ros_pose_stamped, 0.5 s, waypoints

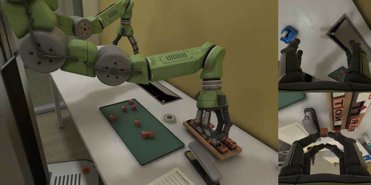R 589 -309 100, 1 -46 -89, 100 6 -2, 16, tips 18 -16 146, 18 15 146, -18 8 144, -18 -7 143. L 410 421 161, 0 0 -100, 86 -50 0, 126, tips 18 74 147, 18 -74 147, -18 -74 147, -18 74 147. Base. Camera 233 -716 504, 21 85 -48, 98 -21 6
right_pose: {position: {x: 0.5886, y: -0.3092, z: 0.1001}, orientation: {x: 0.664, y: 0.708, z: -0.170, w: 0.168}}
right_gripper: {position: 0.0158}
right_thumb: {thumb_x: 0.0180, thumb_y: -0.0165, thumb_z: 0.1459}
right_index: {index_x: 0.0184, index_y: 0.0153, index_z: 0.1458}
right_middle: {middle_x: -0.0184, middle_y: 0.0078, middle_z: 0.1435}
right_ring: {ring_x: -0.0184, ring_y: -0.0069, ring_z: 0.1431}
left_pose: {position: {x: 0.4096, y: 0.4214, z: 0.1615}, orientation: {x: -0.867, y: -0.499, z: 0.000, w: 0.000}}
left_gripper: {position: 0.1261}
left_thumb: {thumb_x: 0.0184, thumb_y: 0.0740, thumb_z: 0.1466}
left_index: {index_x: 0.0184, index_y: -0.0741, index_z: 0.1465}
left_middle: {middle_x: -0.0184, middle_y: -0.0741, middle_z: 0.1465}
left_ring: {ring_x: -0.0184, ring_y: 0.0741, ring_z: 0.1465}
base: {forward: 0.0000, left: 0.0000, turn_left: 0.000}

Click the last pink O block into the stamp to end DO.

right_pose: {position: {x: 0.6319, y: -0.3131, z: 0.0950}, orientation: {x: 0.600, y: 0.764, z: -0.148, w: 0.186}}
right_gripper: {position: 0.0009}
right_thumb: {thumb_x: 0.0180, thumb_y: -0.0111, thumb_z: 0.1436}
right_index: {index_x: 0.0184, index_y: 0.0069, index_z: 0.1429}
right_middle: {middle_x: -0.0184, middle_y: 0.0071, middle_z: 0.1428}
right_ring: {ring_x: -0.0184, ring_y: -0.0058, ring_z: 0.1426}
left_pose: {position: {x: 0.4094, y: 0.4214, z: 0.1615}, orientation: {x: -0.867, y: -0.499, z: 0.001, w: 0.000}}
